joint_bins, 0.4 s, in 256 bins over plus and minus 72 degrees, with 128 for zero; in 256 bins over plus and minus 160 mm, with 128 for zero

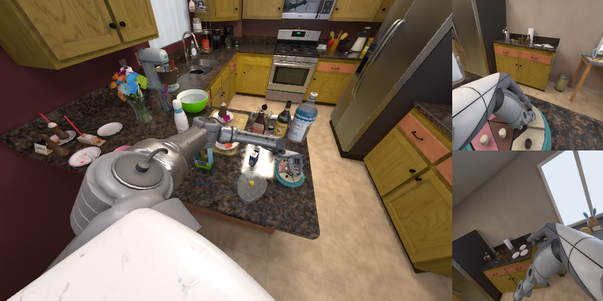R joints 15 100 48 132 -112 100 -52, 442 -395 667, 89 20 -42, 27 -95 13, 104, tips 9 -10 133, 25 112 135, 7 113 135, -11 113 131. L joints 53 42 -68 75 109 -26 3, 714 105 52, -21 -60 -77, -92 39 -6, 1, tips 16 -37 135, 18 -61 136, 7 -47 74, -11 -45 65. Torso joints 914. Base. Head 43 45. Camera 114 55 700, 51 48 -71, 69 -73 0

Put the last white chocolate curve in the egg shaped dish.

128 128 128 128 128 128 128 255 128 128 128 128 128 128 128 128 128 128 128 128 135 128 116 131 118 132 142 1 128 128 128 128 128 128 128 128 128 128 128 128 128 128 128 128 128 128
